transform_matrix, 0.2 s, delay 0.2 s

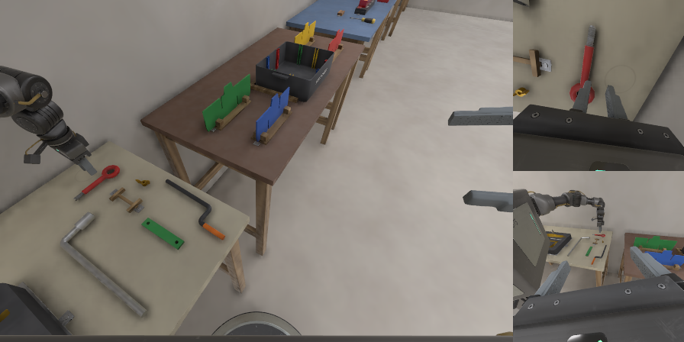R 320 -269 390, 28 93 -24, 95 -23 20, 110. L 585 544 48, 0 0 -100, 52 86 0, 28. Base. Head 0 50. Camera 127 0 592, 64 0 -77, 0 -100 0
right matrix: -0.134 0.951 0.279 0.320 0.285 -0.233 0.930 -0.269 0.949 0.204 -0.240 0.390; gripper: 0.110
left matrix: -0.856 0.516 0.003 0.585 0.516 0.856 -0.003 0.544 -0.005 -0.001 -1.000 0.048; gripper: 0.028
base: 0.000 0.000 0.000
head: 0.001 0.881

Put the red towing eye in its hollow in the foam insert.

right matrix: -0.134 0.951 0.279 0.320 0.284 -0.233 0.930 -0.270 0.949 0.204 -0.239 0.390
left matrix: -0.857 0.516 0.002 0.591 0.516 0.857 -0.002 0.537 -0.003 -0.001 -1.000 0.043
